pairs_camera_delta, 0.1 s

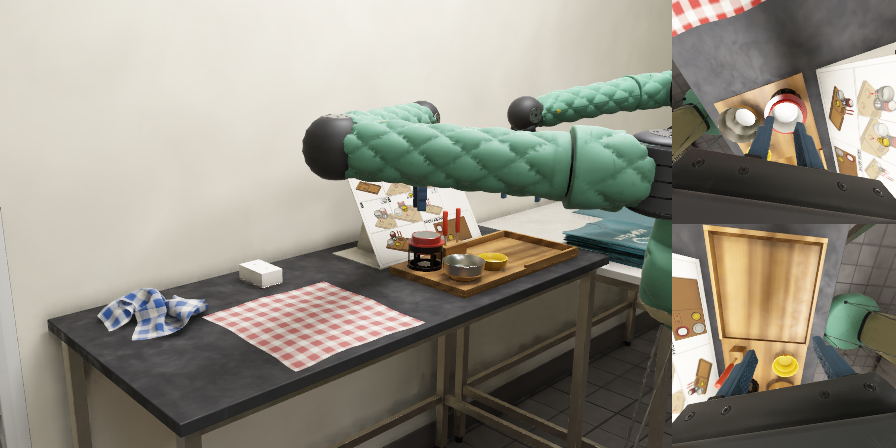R 475 -74 1828, 1 97 25, 86 12 -50, 77. L 205 -48 1742, 1 97 26, -16 -26 95, 29. Base. Camera 583, -1 -97 -25

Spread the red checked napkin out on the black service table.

R: position x=-46 y=+17 z=-28 rotation rx=+0.2 ry=+1.8 rz=+0.9 grip=-3 | L: position x=-38 y=+12 z=-39 rotation rx=-0.1 ry=-3.4 rz=-0.9 | base forward=+0 left=+0 turn_left=+0.0
